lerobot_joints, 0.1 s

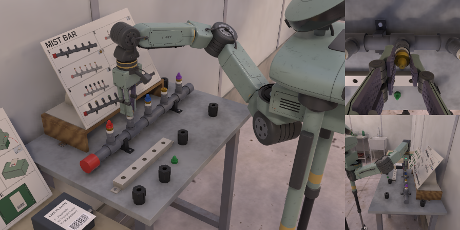R joints 35 114 -74 98 -63 101 -110, 662 162 131, 0 0 -100, 0 -100 0, 20. Torso joints 577. Base. Camera -69 1019 798, 47 -71 -53, -83 -55 0
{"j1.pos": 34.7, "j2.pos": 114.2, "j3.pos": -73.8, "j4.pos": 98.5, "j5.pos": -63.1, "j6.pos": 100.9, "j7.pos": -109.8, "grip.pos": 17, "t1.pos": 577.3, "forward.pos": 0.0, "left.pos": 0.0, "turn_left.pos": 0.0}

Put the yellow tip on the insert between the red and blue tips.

{"j1.pos": 34.7, "j2.pos": 114.2, "j3.pos": -73.8, "j4.pos": 98.6, "j5.pos": -63.2, "j6.pos": 100.9, "j7.pos": -109.8, "grip.pos": 32, "t1.pos": 577.1, "forward.pos": 0.0, "left.pos": 0.1, "turn_left.pos": 0.0}
